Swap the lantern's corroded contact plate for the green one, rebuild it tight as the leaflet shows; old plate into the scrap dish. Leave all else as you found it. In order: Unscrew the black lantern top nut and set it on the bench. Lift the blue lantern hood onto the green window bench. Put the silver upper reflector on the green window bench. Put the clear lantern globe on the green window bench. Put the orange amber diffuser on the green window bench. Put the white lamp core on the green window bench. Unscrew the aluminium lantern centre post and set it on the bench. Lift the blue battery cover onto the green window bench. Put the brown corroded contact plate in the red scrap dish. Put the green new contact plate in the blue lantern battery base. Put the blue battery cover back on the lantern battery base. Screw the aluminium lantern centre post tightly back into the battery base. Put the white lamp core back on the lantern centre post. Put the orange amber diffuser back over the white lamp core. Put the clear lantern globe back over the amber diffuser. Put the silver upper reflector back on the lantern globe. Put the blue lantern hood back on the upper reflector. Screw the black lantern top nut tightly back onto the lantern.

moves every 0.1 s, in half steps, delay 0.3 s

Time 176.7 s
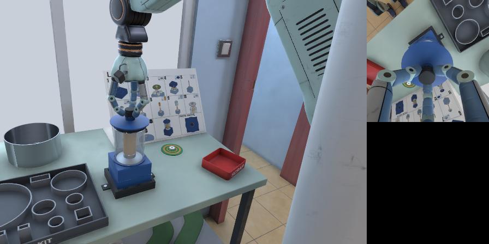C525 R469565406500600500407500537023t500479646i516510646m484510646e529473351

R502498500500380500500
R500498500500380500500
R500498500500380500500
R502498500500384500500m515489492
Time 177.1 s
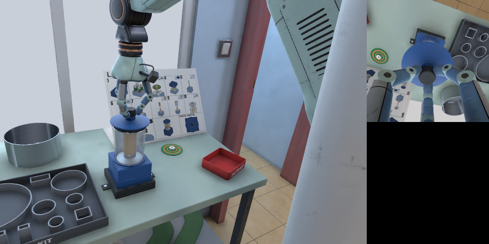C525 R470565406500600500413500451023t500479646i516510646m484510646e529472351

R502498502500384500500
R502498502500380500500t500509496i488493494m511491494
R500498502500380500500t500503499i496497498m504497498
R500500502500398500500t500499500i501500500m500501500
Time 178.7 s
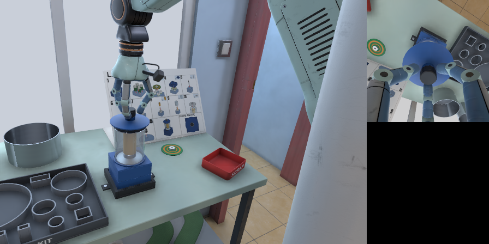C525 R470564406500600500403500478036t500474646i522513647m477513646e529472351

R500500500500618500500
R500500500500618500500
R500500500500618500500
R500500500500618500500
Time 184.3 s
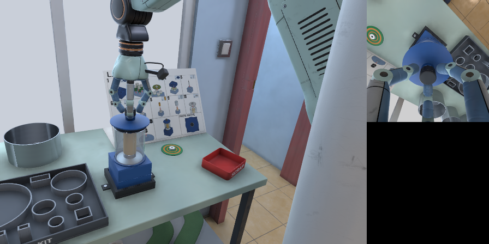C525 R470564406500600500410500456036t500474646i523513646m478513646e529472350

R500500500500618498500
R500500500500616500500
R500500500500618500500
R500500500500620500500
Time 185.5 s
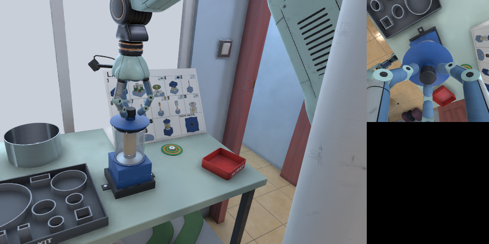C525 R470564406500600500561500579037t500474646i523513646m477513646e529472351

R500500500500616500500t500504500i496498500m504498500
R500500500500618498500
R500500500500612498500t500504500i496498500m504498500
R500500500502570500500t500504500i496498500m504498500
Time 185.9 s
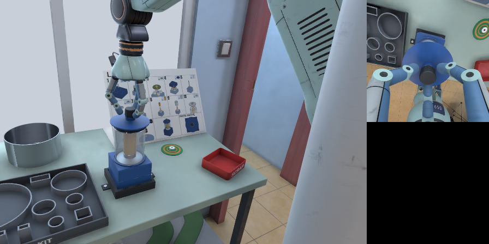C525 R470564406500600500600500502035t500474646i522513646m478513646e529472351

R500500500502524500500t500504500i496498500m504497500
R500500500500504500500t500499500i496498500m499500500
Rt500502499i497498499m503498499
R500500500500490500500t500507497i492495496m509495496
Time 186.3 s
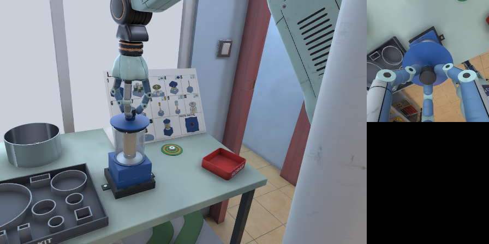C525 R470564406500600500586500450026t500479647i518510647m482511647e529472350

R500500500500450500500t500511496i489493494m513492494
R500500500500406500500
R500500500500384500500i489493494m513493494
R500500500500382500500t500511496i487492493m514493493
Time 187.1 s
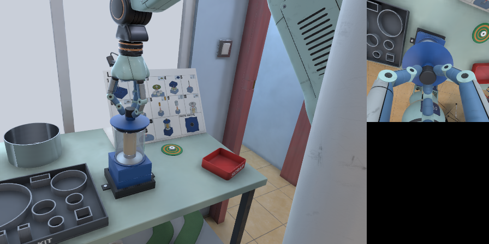C525 R470564406500600500586500551023t500480646i517510646m483510646e529472351

R500498500500382500500
R500498500500380500500
R500500500500382500500
R500498500498382500500
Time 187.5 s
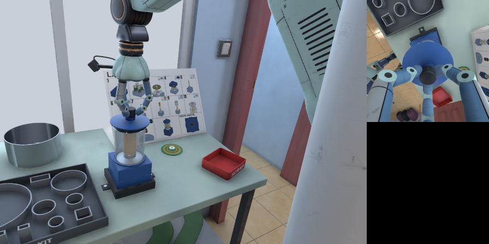C525 R470564406500600500504500600023t500480646i517510646m483510646e529472351

R500498500498382500500
R500500500500382500500
R500498500500382500500t500512495m516493492
R500498500500380500500
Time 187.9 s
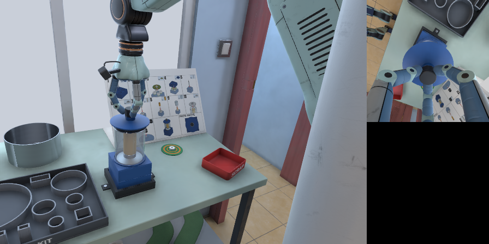C525 R470564406500600500432500573023t500480646i517510646m483510646e529472351

R500498500500384500500
R500498500500384500500
R500498500498382500500
R500498500498384500500
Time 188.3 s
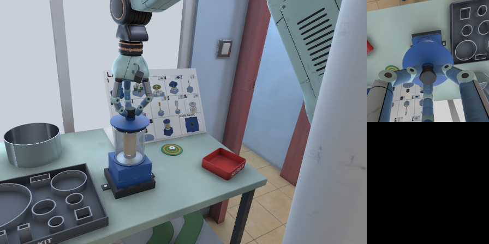C525 R470564406500600500400500492023t500480646i517510646m483510646e529472351

R500498500500382502500
R500498500500382502500
R500498500500382500500
R500498500500382500500t500509496i488493494m512494494
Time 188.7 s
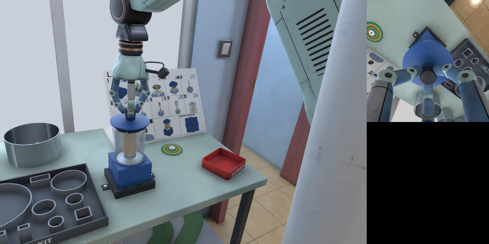C525 R470564406500600500444500417023t500480646i517510646m483510646e529472351

R502498500500380500500t500503499i496497498m504498498
R502498500500398500500t500499500i501500500m499500500
R500500500500480500500t500497500i503501500m498501500
R500500500500570500500t500495500i504502500m497502500
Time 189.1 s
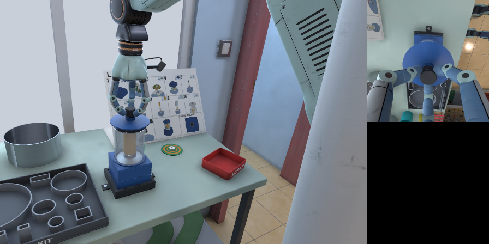C525 R470564406500600500539500408025t500480646i517510646m482511646e529472351

R500500500500610500500
R500500500500620500500m497502500
R500500500500618500500i502501500
R500500500500616500500t500499500
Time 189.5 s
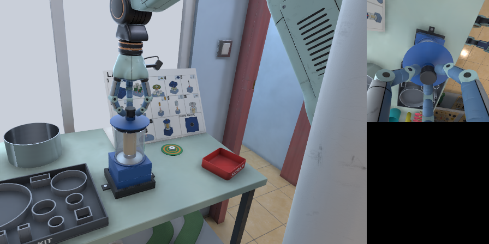C525 R470564406500600500489500401033t500475646i521512646m479513646e529472351

R500500500500616498500i501501500m499500500
R500500500500618498500m499500500
R500500500500620500500
R500500500500620500500
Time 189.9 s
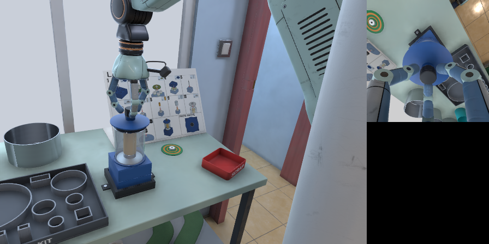C525 R470564406500600500417500445036t500474646i523513646m478513646e529472351

R500500500500618500500
R500500500500618500500
R500500500500618498500
R500500500500616498500
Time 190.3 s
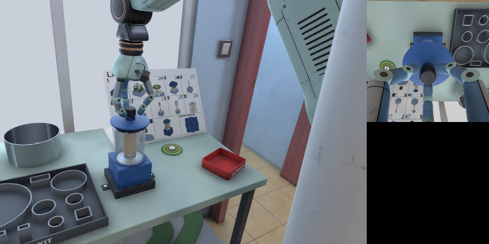C525 R470564406500600500405500532036t500474646i523513646m477513646e529472351

R500500500500618500500
R500500500500618500500
R500500500500620500500
R500500500502618500500
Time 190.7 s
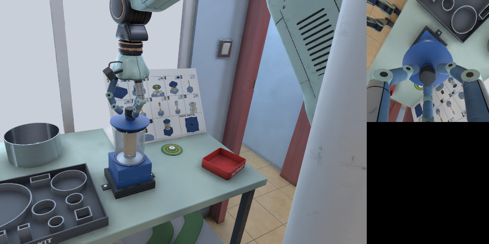C525 R470564406500600500455500589036t500474646i523513646m477513646e529472351

R500500500502618500500
R500500500500620500500
R500500500500618500500
R500500500500618500500
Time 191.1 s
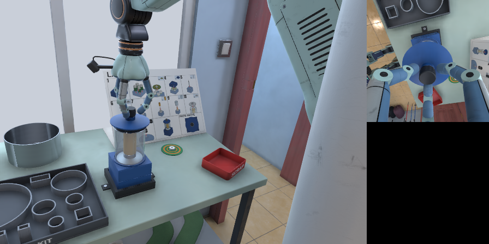C525 R470564406500600500543500590036t500474646i523513646m477513646e529472351

R500500500500618500500
R500500500500618500500t500504500i496498500m504497500
R500500500500618498500
R500500500500610498500t500504500i496498500
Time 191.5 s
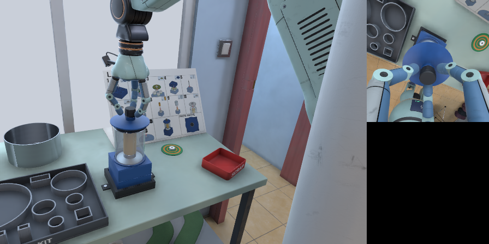C525 R470564406500600500599500512036t500474646i523513646m477513646e529472351

R500500500500568500500t500504500i496497500m504498500
R500500498500522500500t500504500i496497500m504498500
Rt500499500i499499500m505498500
R500500500t500504498i494497497m505497497
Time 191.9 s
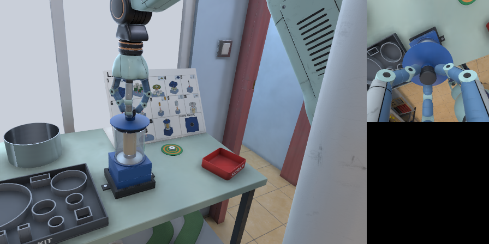C525 R470564406500600500587500451027t500479647i518511647m481511647e529472351

R500500500500492500500t500509496i488494494m511493494
R500500500500450500500t500512495i485493492m513492492
R500500500500406500500t500509497i489494495m510494495
R500500500500386500500t500509496i489494494m511494494
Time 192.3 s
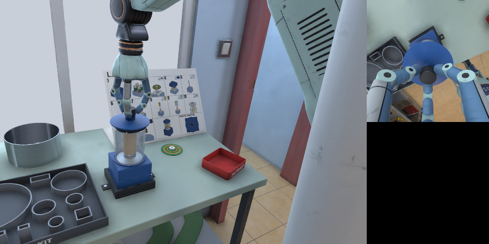C525 R470564406500600500588500452025t500479646i518510646m483510646e529472351

R500500500500382502500t500510495i487493493m513493493
R502500500500382502500t500511495i486492492m515492492
R502498500500380500500t500512495i485491492m516492492
R500498500500380500500
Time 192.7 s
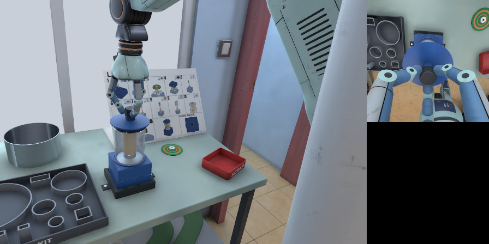C525 R470564406500600500596500529024t500480646i517510646m483509646e529472351

R500498500500382500500m515492492
R500498500500382500500
R500500500500382500500
R500498500498382500500
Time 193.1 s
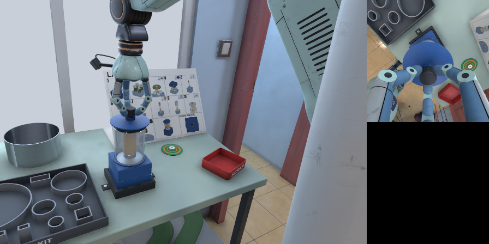C525 R470564406500600500537500593023t500480646i517509646m483510646e529472350

R500498502498382500500
R500500502500382500500
R500498500500380500500
R500498500500380500500
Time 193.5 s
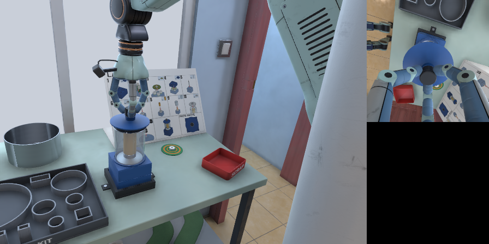C525 R470564406500600500441500581023t500480646i517509646m483509646e529472351

R500500500500382500500
R500498500500382500500
R500498500498382500500
R500498500498382500500
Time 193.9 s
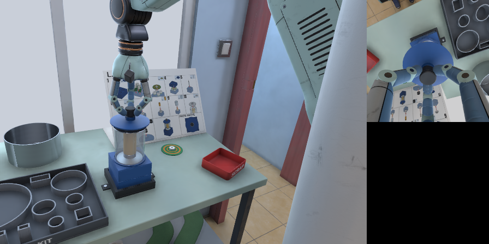C525 R470564406500600500401500515023t500480646i517509646m483510646e529472350

R500498500500382502500
R500498500500382502500
R500498500500380500500
R500498500500380500500
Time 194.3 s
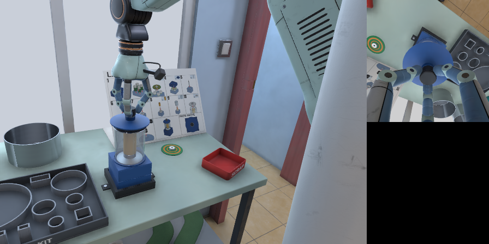C525 R470564406500600500426500433023t500480646i517509646m483510646e529472350

R500498500500380500500t500509496i488494494m511493494
R500498500500380500500t500503499i496498499m504498499
R500498498500400500500t500499500i501500500m499501500
R500500498500480500500t500497500i503501500m498502500
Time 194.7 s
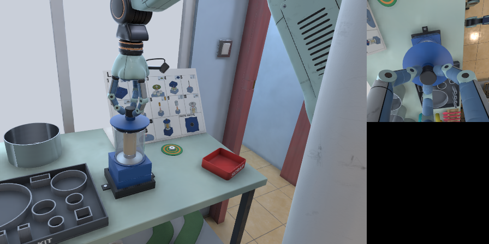C525 R470564406500600500508500400023t500480646i517510646m483510646e529472351

R500500500500570500500t500496500i504502500m496502500
R500500500500610500500
R500500500500620500500t500498500m498501500
R500500500500620500500t500499500i501501500m499501500
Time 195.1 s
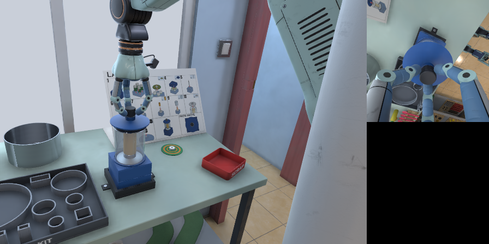C525 R470564406500600500524500403029t500477646i520511646m481511646e529472351

R500500500500618500500t500499500i501501500m499501500
R500500500500616500500t500499500i501501500
R500500500500616498500t500499500
R500500500500618498500
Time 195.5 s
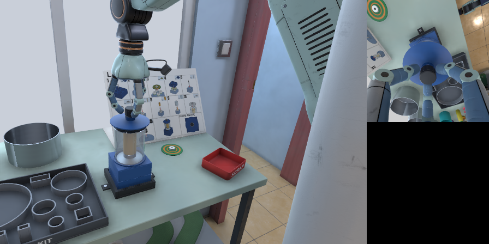C525 R470564406500600500430500428035t500475646i522513647m478513647e529472350

R500500500500618500500
R500500500500620500500
R500500500500618500500
R500500500500618500500
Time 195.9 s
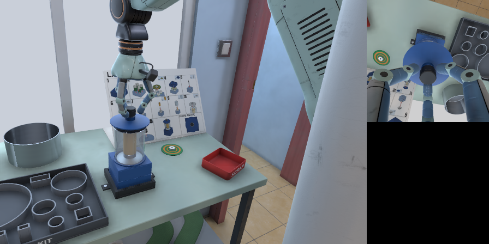C525 R470564406500600500400500510036t500474646i522513647m478513647e529472350

R500500500500618500500
R500500500500616500500
R500500500500616500500
R500500500500616500500
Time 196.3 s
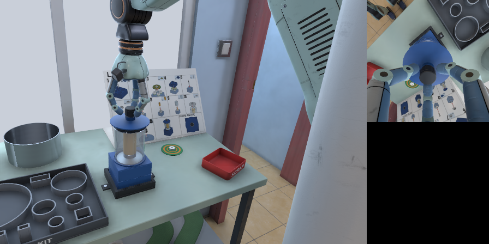C525 R470564406500600500438500578036t500474646i522513647m478513647e529472351

R500500500500618500500
R500500500500616500500
R500500500500620498500
R500500500500620498500
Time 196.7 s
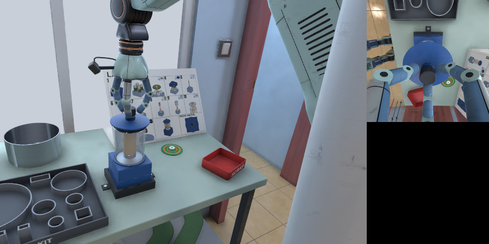C525 R470564406500600500520500598036t500474646i522513647m478513647e529472351

R500500500502620500500
R500500500502618500500
R500500500500620500500t500504500i496497500m504498500
R500500500500618500500
